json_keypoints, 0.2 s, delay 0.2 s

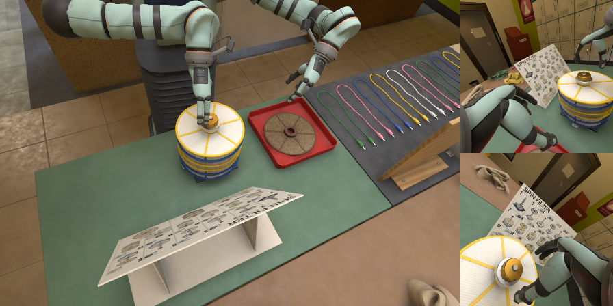R 549 8 249, 0 0 -100, 97 -23 1, 71, tips 12 -2 104, 18 81 105, 3 81 105. L 533 259 256, -17 -47 -86, -94 34 0, 42, tips 13 -2 104, 13 -77 106, 6 -36 62. Base. Camera 1002 -94 772, -50 21 -84, 27 96 9
{"right": {"points": [548.5, 8.0, 369.4, 504.9, 17.8, 249.1, 593.2, -2.6, 249.6], "thumb": [12.1, -2.2, 104.5], "index": [17.9, 81.1, 104.9], "middle": [3.0, 80.9, 105.1]}, "left": {"points": [553.5, 315.4, 359.7, 504.0, 269.0, 256.0, 562.2, 248.2, 256.0], "thumb": [12.8, -2.1, 104.1], "index": [13.0, -76.5, 105.5], "middle": [5.5, -36.3, 62.0]}, "base": [0.0, 0.0, 0.000]}

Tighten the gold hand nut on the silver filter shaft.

{"right": {"points": [544.3, -75.2, 405.1, 499.2, -73.2, 285.0, 589.8, -78.4, 285.2], "thumb": [12.4, -2.7, 104.5], "index": [17.9, 81.2, 104.9], "middle": [3.0, 81.4, 105.0]}, "left": {"points": [553.5, 313.7, 360.2, 504.0, 267.5, 256.4, 562.2, 246.6, 256.3], "middle": [5.5, -37.1, 61.4]}, "base": [-0.1, 0.1, 0.000]}
